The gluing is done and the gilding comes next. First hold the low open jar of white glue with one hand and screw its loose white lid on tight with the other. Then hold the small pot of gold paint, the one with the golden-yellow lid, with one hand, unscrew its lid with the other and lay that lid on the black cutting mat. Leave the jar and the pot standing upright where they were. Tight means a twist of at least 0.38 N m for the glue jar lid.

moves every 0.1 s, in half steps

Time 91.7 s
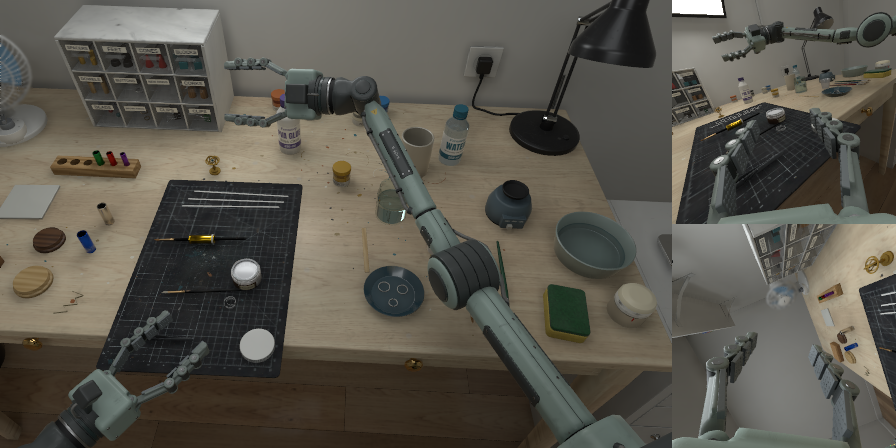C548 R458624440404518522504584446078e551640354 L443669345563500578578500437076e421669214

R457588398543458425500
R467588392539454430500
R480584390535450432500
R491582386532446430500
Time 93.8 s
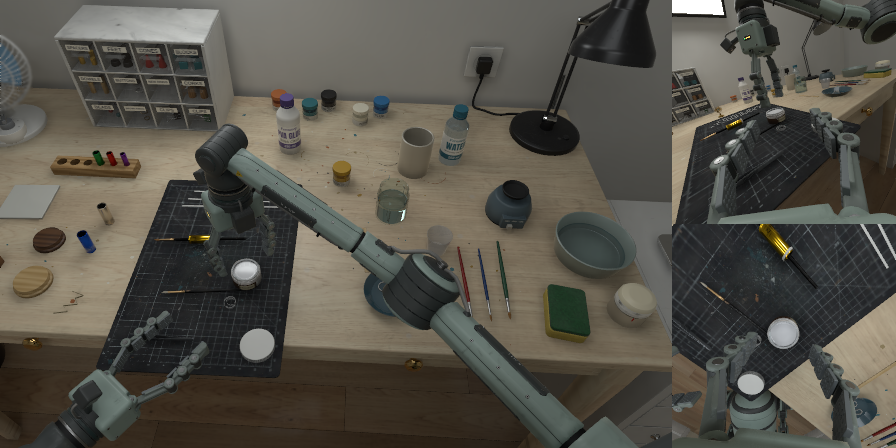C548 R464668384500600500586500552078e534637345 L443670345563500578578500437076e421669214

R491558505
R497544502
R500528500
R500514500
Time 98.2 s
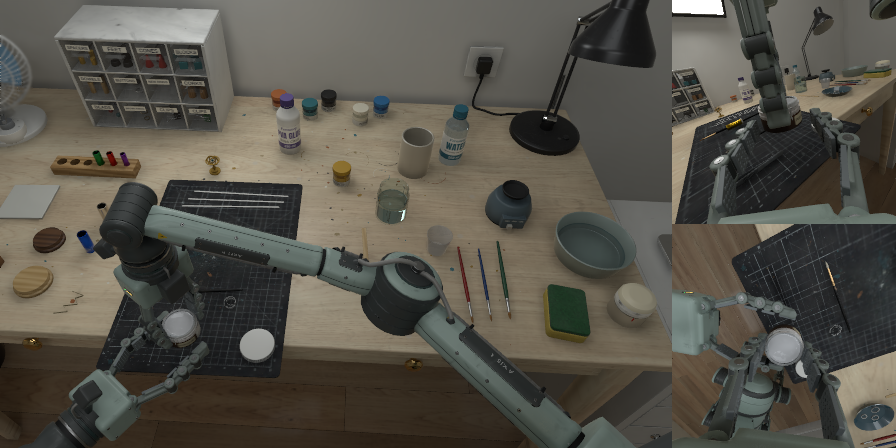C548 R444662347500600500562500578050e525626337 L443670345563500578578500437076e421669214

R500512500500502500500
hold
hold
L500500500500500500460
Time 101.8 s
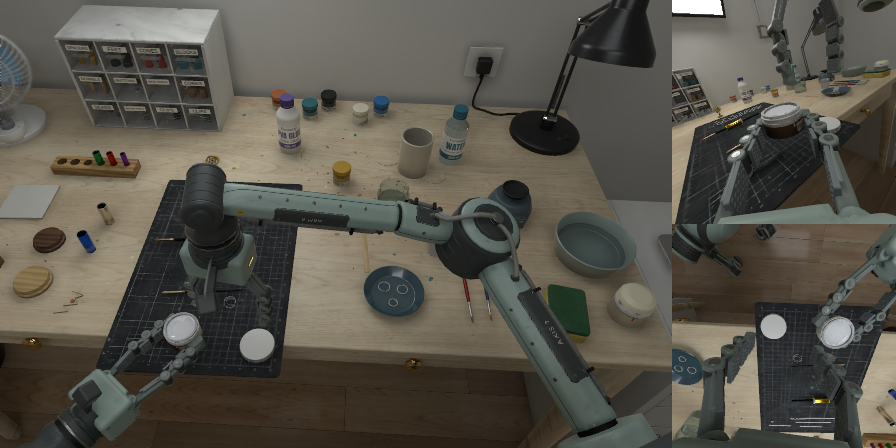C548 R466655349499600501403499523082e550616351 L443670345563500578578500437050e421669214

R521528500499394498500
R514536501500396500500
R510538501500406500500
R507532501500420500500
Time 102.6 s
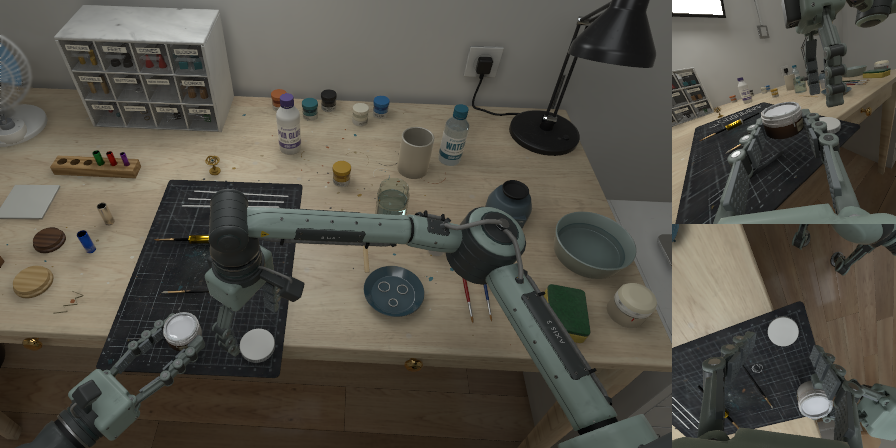C548 R472666349499600500443500418082e555624354 L443670345563500578578500437050e421669214

R500500500500498500500
hold
hold
hold
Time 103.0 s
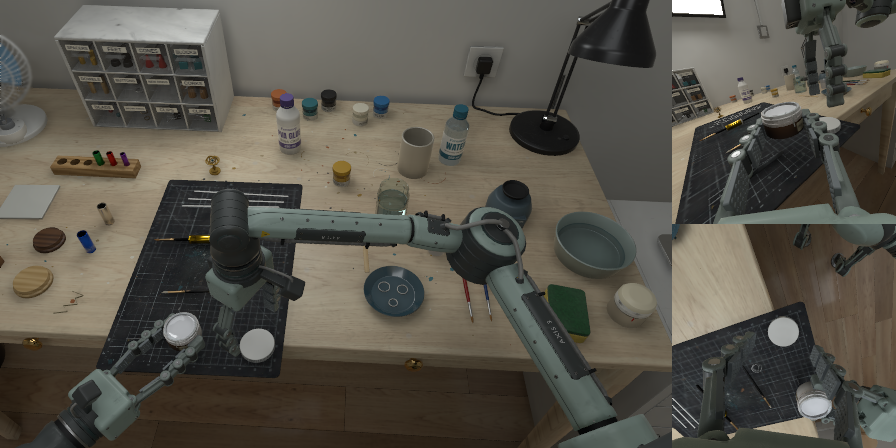C548 R472666349499600500444500417082e555624354 L443670345563500578578500437050e421669214

hold
hold
R500518500500500500494
R500538500499500498500
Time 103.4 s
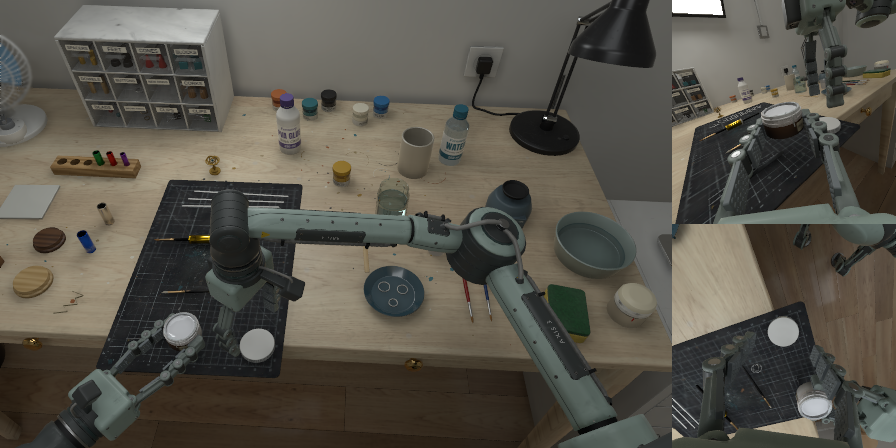C548 R471667349499600500444500417082e555625354 L443670345563500578578500437050e421669214

R501552502
R500556500
R502546499
R502532499
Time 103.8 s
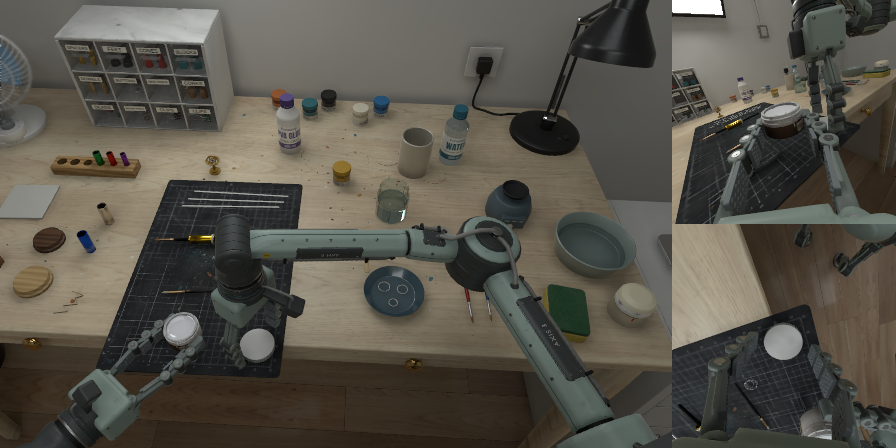C548 R472678349500600500444500417076e555630355 L443670345563500578578500437050e421669214

R501514502
hold
R500500500
R500500500500500500460
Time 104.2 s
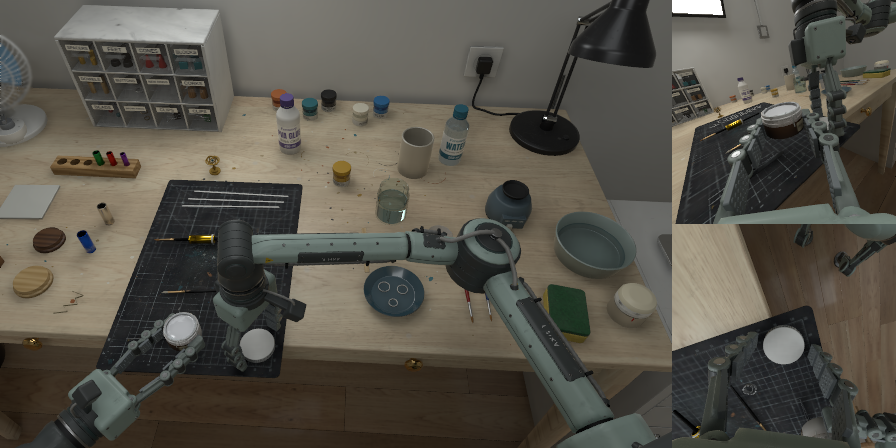C548 R472681349500600500444500417076e556631355 L443670345563500578578500437050e421669214

R500500500500500500460
R500500500500500500460
hold
R500500500500500500460
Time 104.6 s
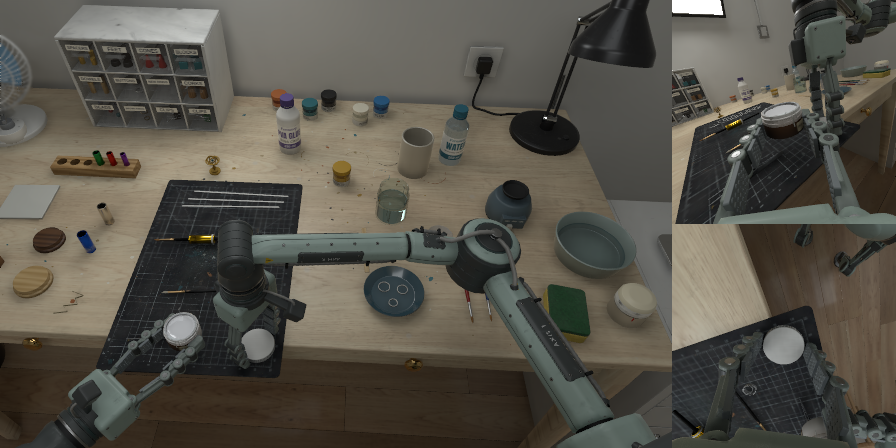C548 R472681349500600500444500417058e556631355 L443670345563500578578500437050e421669214

R500500500500500500460
R500500500500500500490
R500500500500500500490
R500500500500500500490
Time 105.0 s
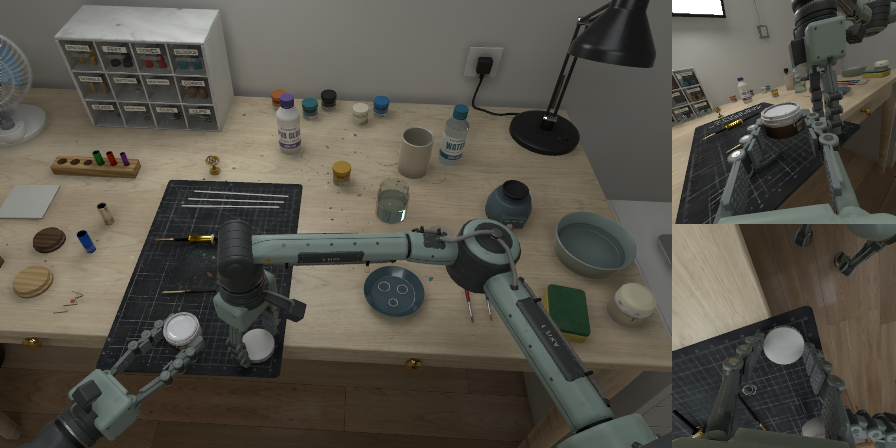C548 R472681349500600500444500417058e556631355 L443670345563500578578500437050e421669214

hold
hold
hold
hold
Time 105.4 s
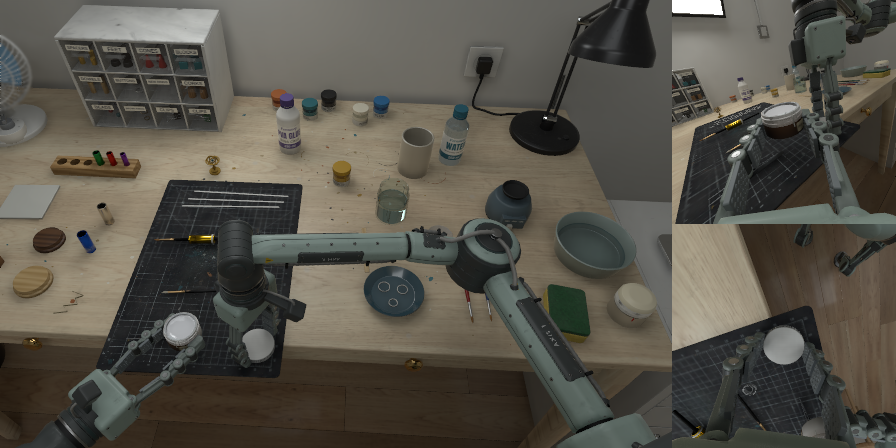C548 R472681349500600500444500417058e556631355 L443670345563500578578500437050e421669214

hold
R496480500
R491456500
R487430498
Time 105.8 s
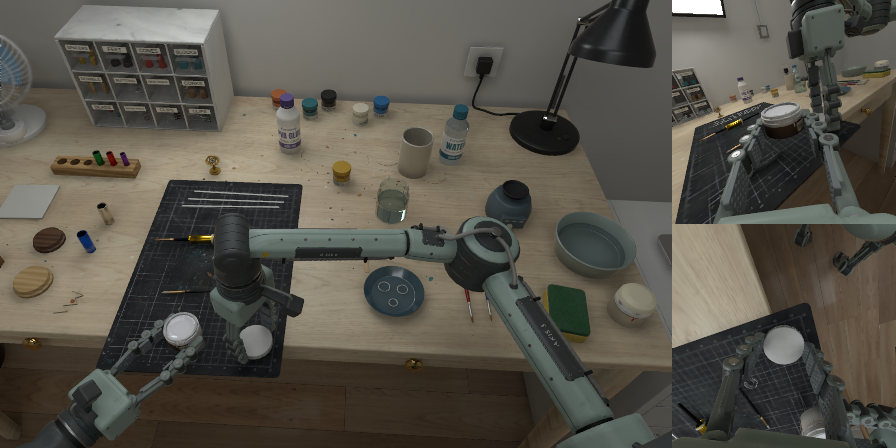C548 R471678349500600500444500417058e555629355 L443670345563500578578500437050e421669214

R483414498
R476408498500502500500e469442478
R468414495500504500500e463430470
R444440495502512499500e443444459
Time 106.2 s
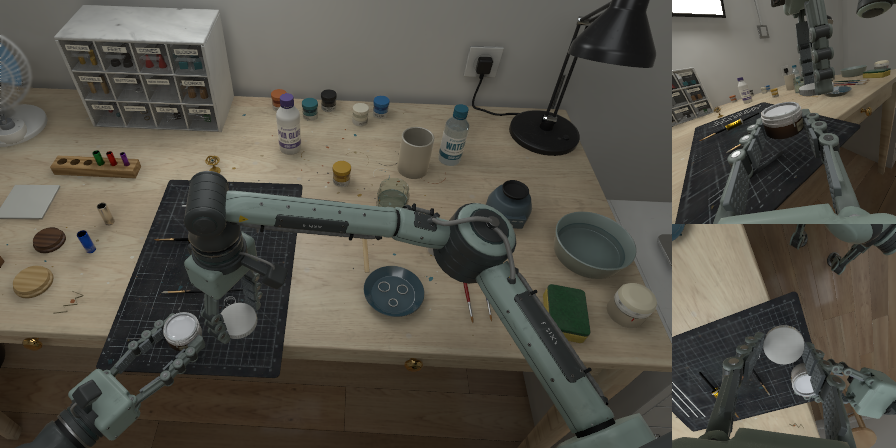C548 R465657349500600499443500418058e548617350 L443670345563500578578500437050e421669214

R423470493502518499500
R416498494503520501500
R424512495502518503500
R445520496501512502500
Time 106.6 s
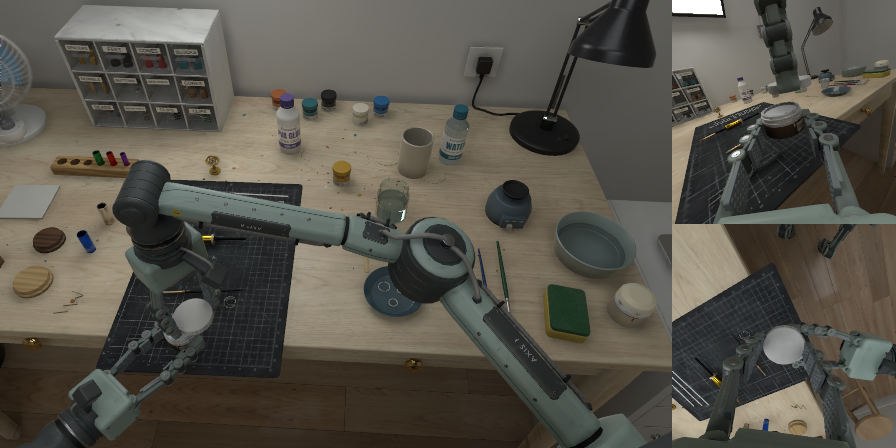C548 R451654347501600499433500426058e531613338 L443670345563500578578500437050e421669214

R465522499
R484514500
hold
R500502500501500502500
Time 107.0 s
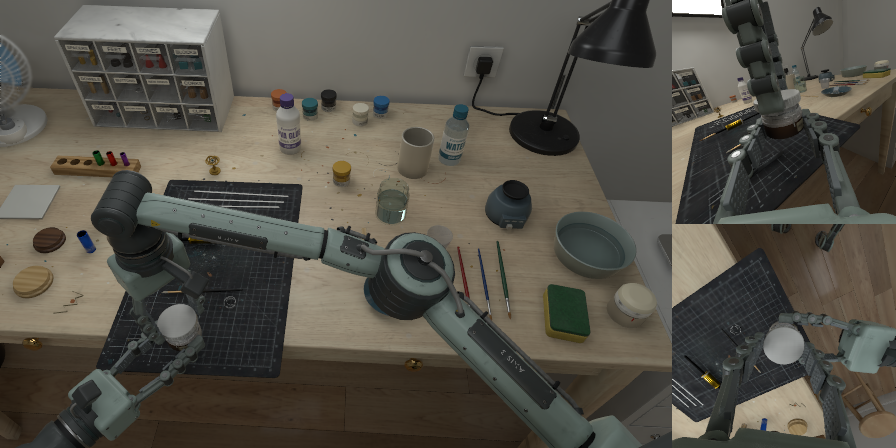C548 R444657347501600500430500428058e526614335 L443670345563500578578500437050e421668214

hold
hold
hold
hold
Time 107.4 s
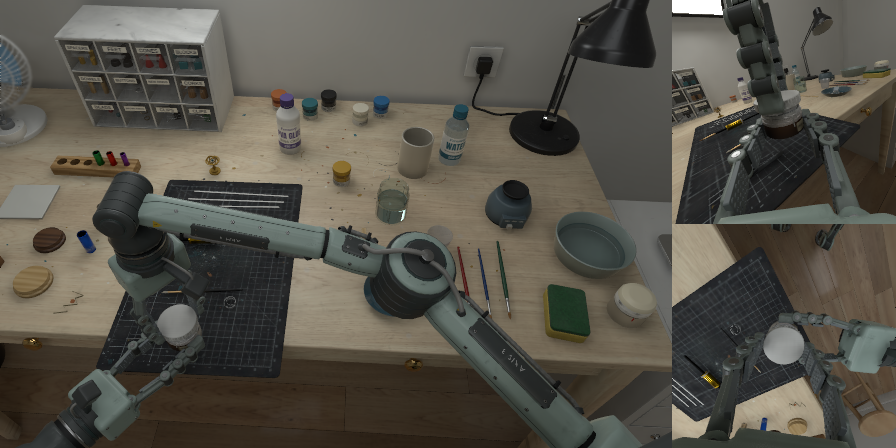C548 R444657347500600500430500428058e526615335 L443670345563500578578500437050e421669214

R500500500
hold
hold
hold
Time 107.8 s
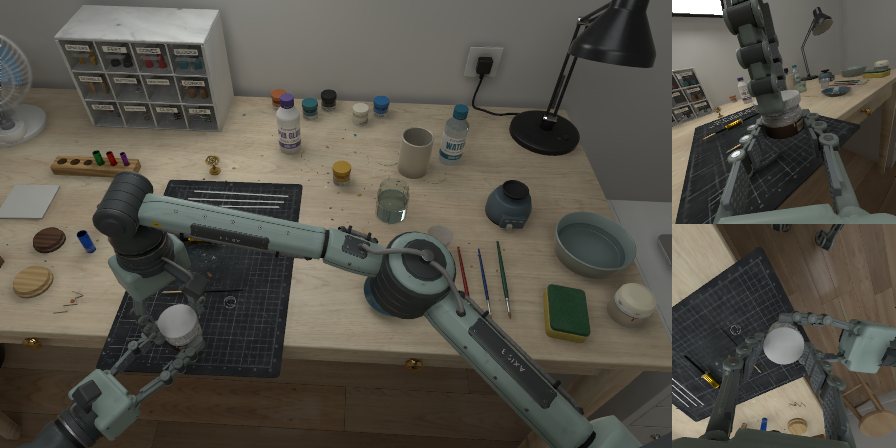C548 R444657347500600500430500428058e526615335 L443670345563500578578500437050e421669214

hold
R500506500
R500512500
R500514500
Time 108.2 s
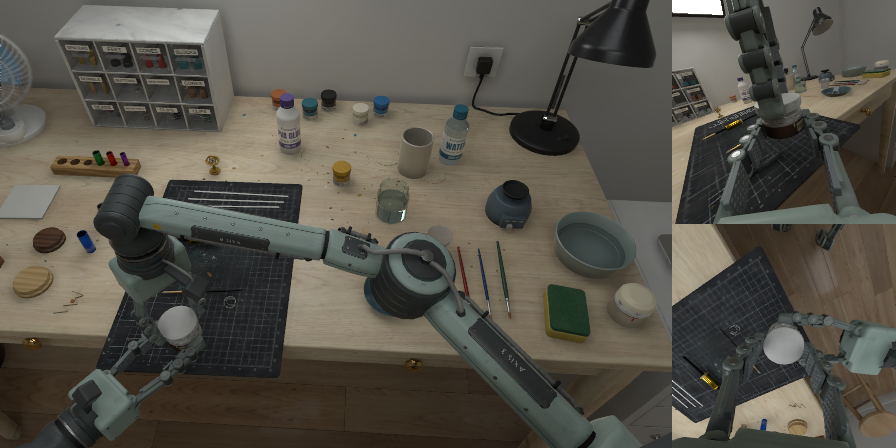C548 R444658347500600500430500428058e527615336 L443670345563500578578500437050e421669214

R500512500500502500500
R500508500500518500500
R500502500500538500500
R500500500500564500500
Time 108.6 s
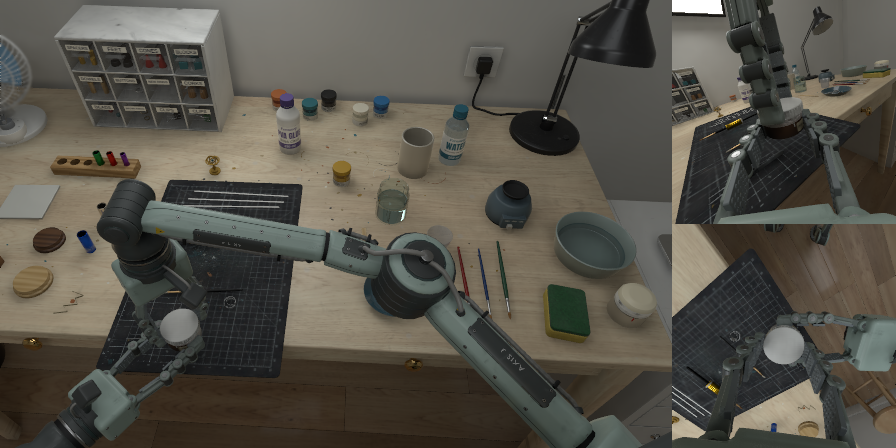C548 R444660347500600500424500435058e527616336 L443670345563500578578500437050e421668214

R498500501498586501500
R498502501498596501500
R500502500498598501500
R500502500500598500500
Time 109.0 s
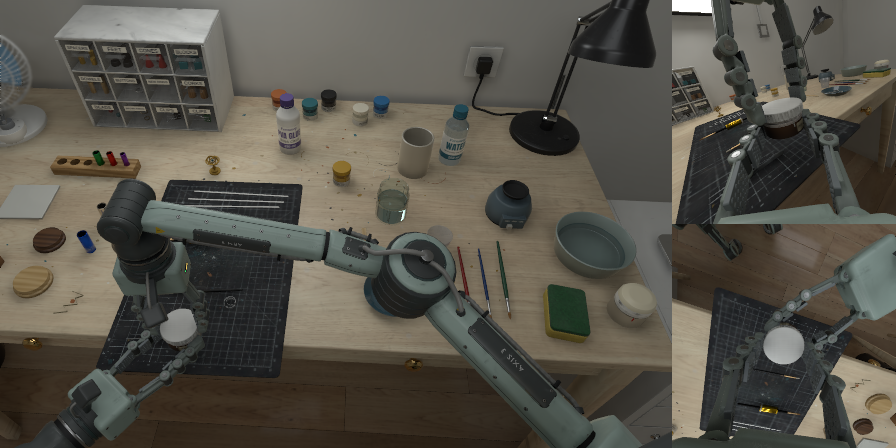C548 R444660347500600500400500504058e527616336 L443670345563501578578500437050e421668214

R500500500500598500500
R500502500500598500500
R500502500498596501500
R498502501498598501500
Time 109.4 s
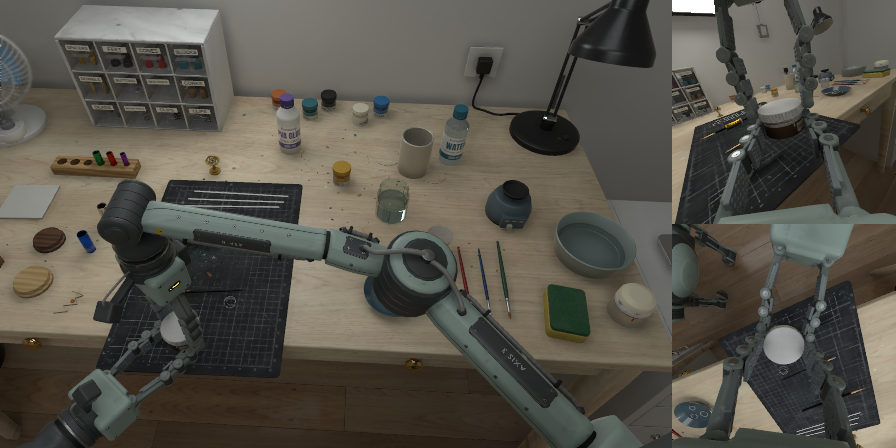C548 R444660347500600500429500570058e527615336 L443670345563501578578500437050e421668214

R498502501500598500500
R499502498500598500500
R500502500500596500500
R500502500498596501500
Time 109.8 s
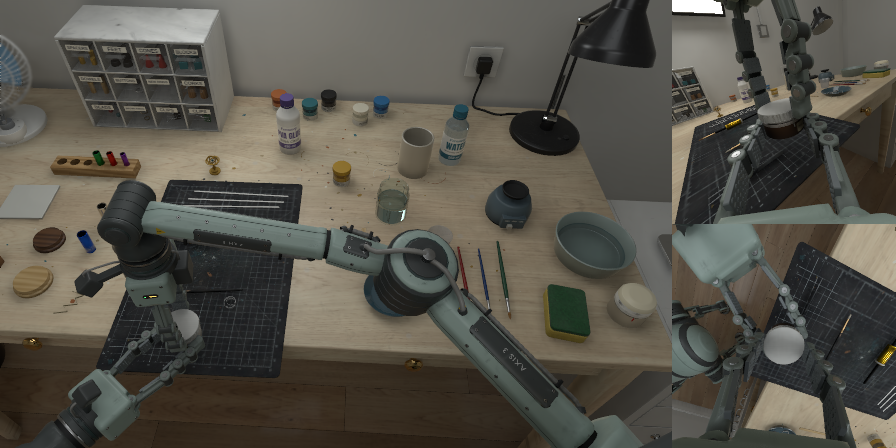C548 R444660347500600501495499600058e527614336 L443670345563501578578500437050e421668214

R500502500498598501500
R500502500498598501500
R499502498498596501500e501490497
R499502498498598501500
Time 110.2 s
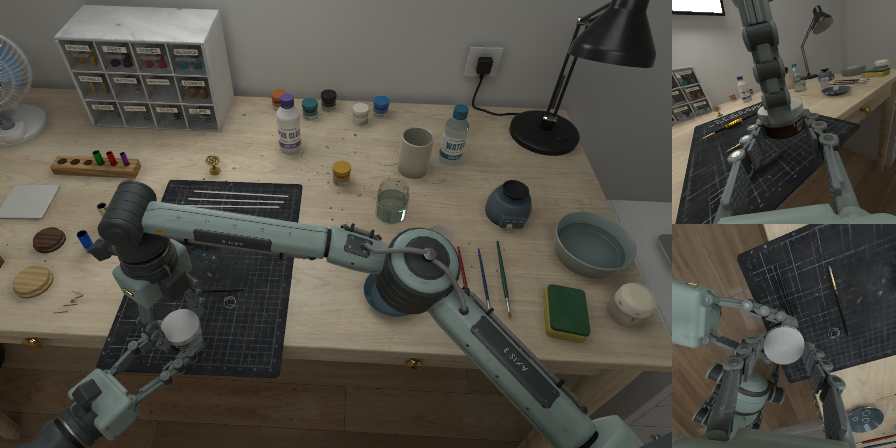C548 R444660347500600501564499577058e528613336 L443670345563501578578500437050e421668214

R499502498498598501500
R498502501498596501500
R498502501498596501500
R500502500498598501500
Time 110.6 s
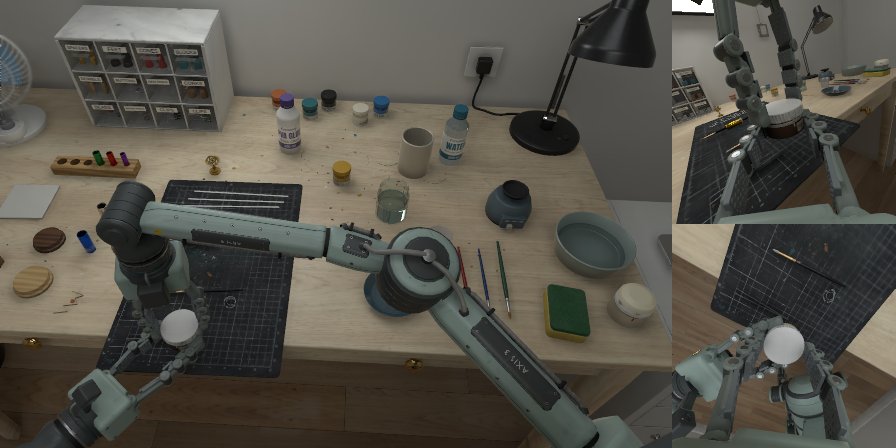C548 R444660347501600501599499513058e527612335 L443670345563501578578500437050e421668214

R499502498498596501500
R497502499499584503500
R499502498501572502500
R500502500498556501500
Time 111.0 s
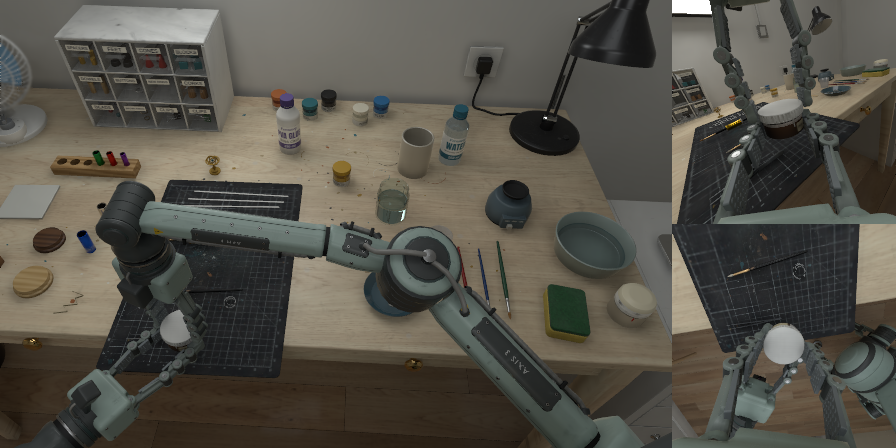C548 R444660347501600500590500457058e527611335 L443670345563501577577501437050e421669215

R498502501498540501500
R498504501501524502500
R498502501
hold
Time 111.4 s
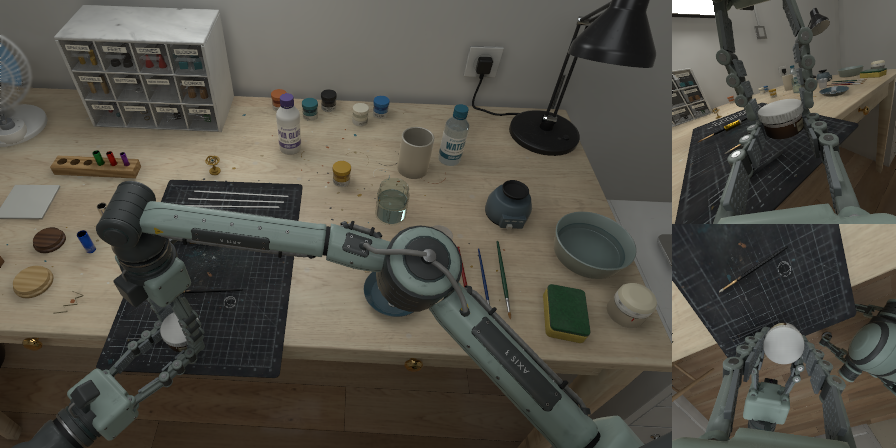C548 R444661347501600500578499437058e527610335 L443670345565500576576501435050e422669215

hold
hold
hold
L501498502500494500523
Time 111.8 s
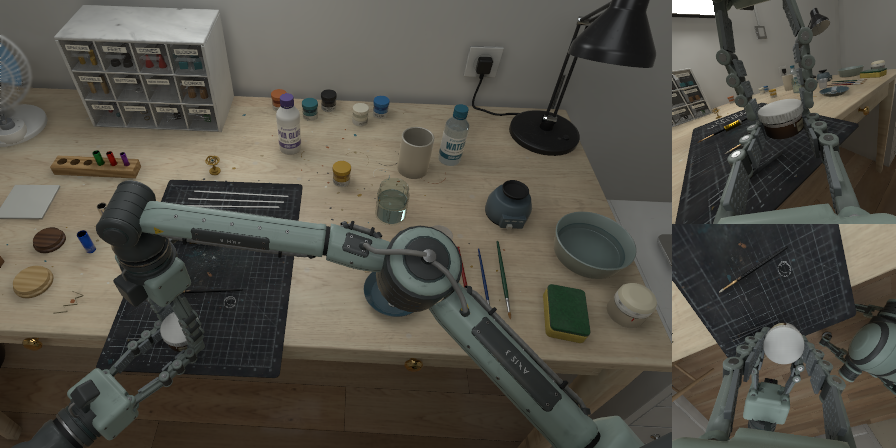C548 R444661347501600500578499437058e527610335 L443670345564500576576501436050e421669215

hold
hold
L501500502499496498500
hold
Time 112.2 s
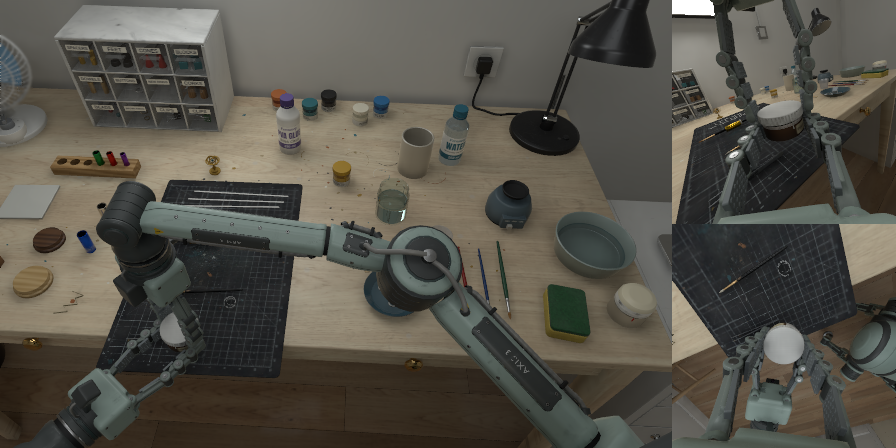C548 R444661347500600500577500436058e528611335 L443669345564500577577500436057e421669215

hold
hold
hold
R500498500
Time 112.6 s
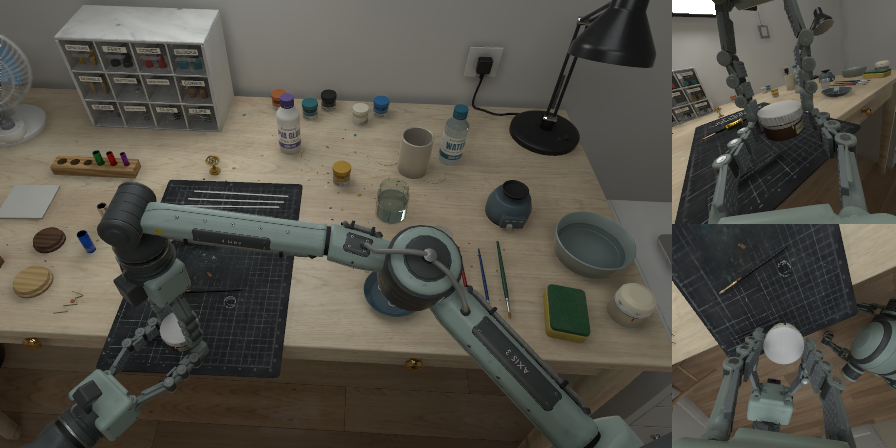C548 R444661347500600500577500436058e528611335 L443670345563500578578500437073e421669214

R500482500
R501460502
R515460526500506500500
R531478560500516500500
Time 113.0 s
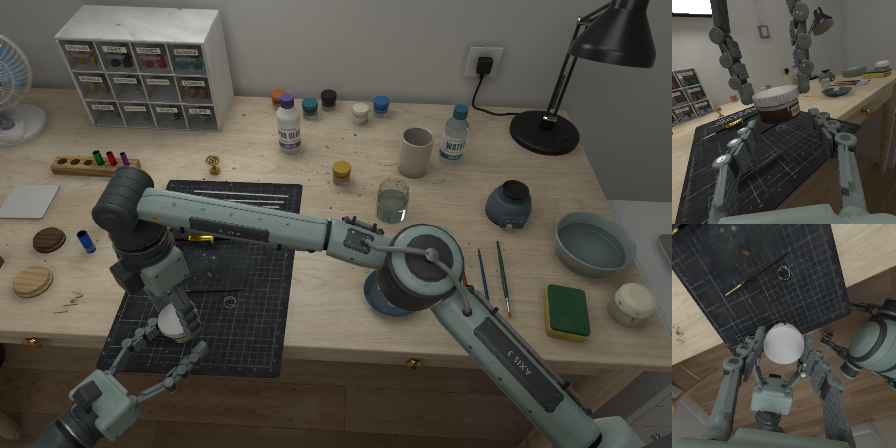C548 R445655348500600500576500435058e528608334 L443670345563500578578500437073e421669214

R544500583500522500500
R548512590500524500500
R547516593500524500500
R547516593500524500500
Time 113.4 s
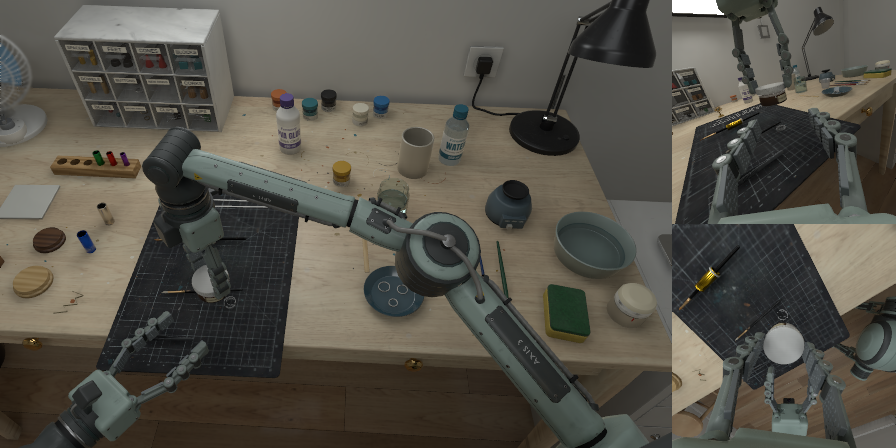C548 R455656368500600500563500422058e534610340 L443670345563500578578500437073e421669214

R543528586500522500500
R539544574502520499500
R526560550502514499500
R510570522
